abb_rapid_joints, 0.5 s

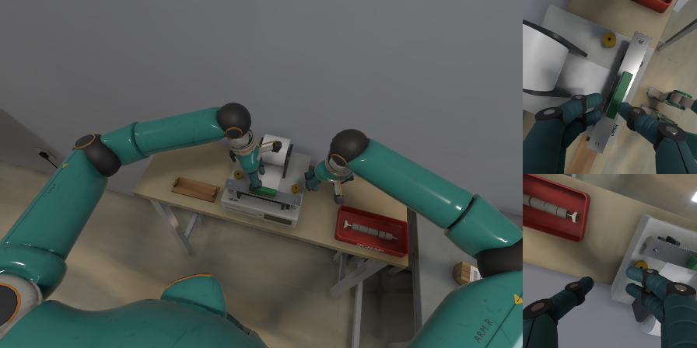R joints 95 62 -75 104 81 -79 -46, 530 -174 963, 26 1 -96, -34 94 -9, 40, tips 0 -29 146, 12 28 147, -12 28 147. L joints 83 36 -53 94 77 -90 91, 500 7 953, 11 -22 -97, -93 -36 -2, 18, tips 0 18 146, 12 -17 147, -12 -17 146. Torso joints 465. Base. Camera 107 -89 1586, 54 12 -84, 27 -96 4
T_ROB_R: MoveAbsJ [94.5,62.0,-74.6,104.3,81.1,-78.8,-46.3], vmax, fine, tool0;
T_ROB_R: g_MoveTo 39.6;
T_ROB_R: Set_thumb [0.0,-29.0,145.6];
T_ROB_R: Set_index [11.5,27.9,146.6];
T_ROB_R: Set_middle [-11.5,27.6,146.6];
T_ROB_L: MoveAbsJ [83.5,36.1,-53.1,93.9,76.6,-90.4,90.8], vmax, fine, tool0;
T_ROB_L: g_MoveTo 18.4;
T_ROB_L: Set_thumb [0.0,18.0,145.6];
T_ROB_L: Set_index [11.5,-17.4,146.6];
T_ROB_L: Set_middle [-11.5,-17.5,146.3];
Set_torso [464.9];
Set_base [0.0,0.0,0.0];

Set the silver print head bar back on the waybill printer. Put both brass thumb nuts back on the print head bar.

T_ROB_R: MoveAbsJ [96.9,46.0,-75.1,83.3,89.9,-85.1,-52.8], vmax, fine, tool0;
T_ROB_R: Set_thumb [0.0,-28.5,145.9];
T_ROB_R: Set_index [11.5,28.1,146.6];
T_ROB_R: Set_middle [-11.5,27.7,146.6];
T_ROB_L: MoveAbsJ [86.0,34.9,-53.9,82.4,74.1,-100.1,131.8], vmax, fine, tool0;
T_ROB_L: g_MoveTo 39.8;
T_ROB_L: Set_thumb [0.0,28.6,145.4];
T_ROB_L: Set_index [11.5,-27.9,146.5];
T_ROB_L: Set_middle [-11.5,-27.9,146.2];
Set_base [0.1,0.0,0.0];
